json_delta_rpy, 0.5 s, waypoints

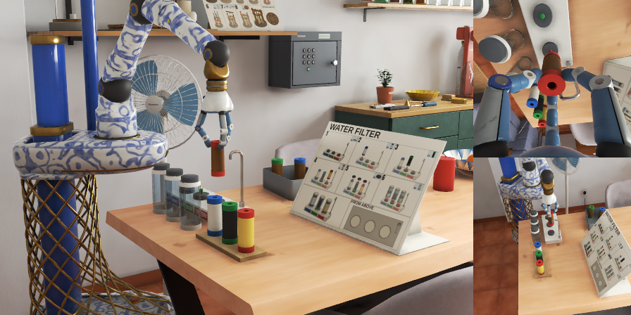R 434 -361 219, 0 0 -100, 99 -12 0, 33, tips 0 -25 146, 20 12 146, -21 13 146. Base. Camera 540 -2020 519, -3 98 -20, 100 3 0

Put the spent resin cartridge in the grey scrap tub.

{"arm": {"position": {"x": 80.0, "y": 87.1, "z": 4.9}, "rotation": {"roll": 0.0, "pitch": 0.5, "yaw": 15.0}, "grip": 0.12, "thumb": {"thumb_x": 0.0, "thumb_y": 19.3, "thumb_z": -8.5}, "index": {"index_x": -23.0, "index_y": -14.0, "index_z": -13.0}, "middle": {"middle_x": 23.3, "middle_y": -13.5, "middle_z": -12.5}}, "base": {"forward": 0.1, "left": 0.2, "turn_left": 0.0}}
